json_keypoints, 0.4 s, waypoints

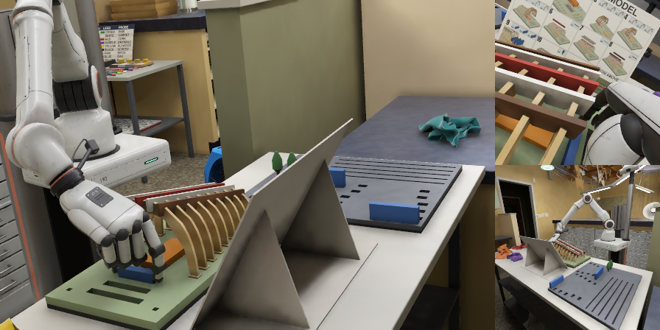R 575 -283 48, -3 16 -99, 99 16 0, 52, tips 22 17 177, 21 118 178, 9 64 89, -14 61 80, -31 59 72. Base. Camera 1469 -928 575, -64 71 -31, 76 64 -10
{"arm": {"points": [578.3, -302.3, 166.7, 539.2, -289.3, 48.3, 610.4, -277.6, 48.1], "thumb": [21.7, 17.1, 176.8], "index": [21.2, 117.6, 177.7], "middle": [8.8, 63.6, 88.9], "ring": [-14.0, 61.1, 79.5], "little": [-31.2, 59.5, 72.2]}, "base": [0.0, 0.0, 0.000]}

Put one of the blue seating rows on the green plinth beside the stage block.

{"arm": {"points": [578.6, -302.1, 166.7, 537.8, -289.3, 48.4, 612.4, -277.0, 48.2], "thumb": [21.6, 14.2, 176.8], "index": [20.9, 120.5, 177.8], "middle": [8.8, 63.6, 88.8], "ring": [-14.2, 61.5, 79.2], "little": [-30.7, 59.5, 72.2]}}
